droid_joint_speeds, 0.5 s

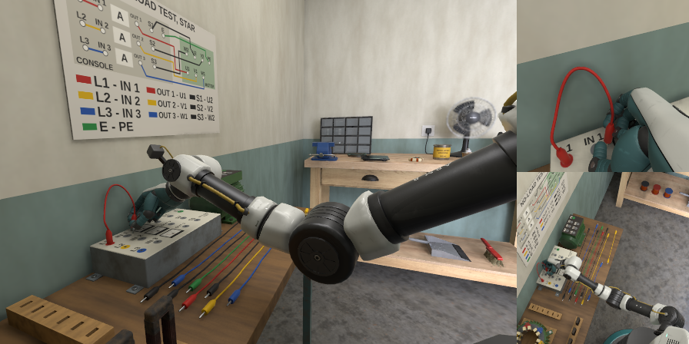R joints 55 11 64 21 -57 43, 769 -282 85, 41 56 -72, 82 -57 3, 10, tips 17 30 107, 17 65 108, 6 44 74, -10 40 66, -21 39 60. Torso joints 246. Base. Camera 258 130 306, 39 -91 -17, -92 -39 -2

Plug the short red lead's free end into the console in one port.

[0.01, 0.02, -0.01, 0.03, 0.00, -0.01, 0.90, 0.000, 0.000, 0.000, 0.000, 0.000, 0.000, 0.000, 0.000, 0.000, 0.000, 0.000, 0.000, 0.000, 0.000, 0.000, 0.000, 0.000, 0.000, 0.000]
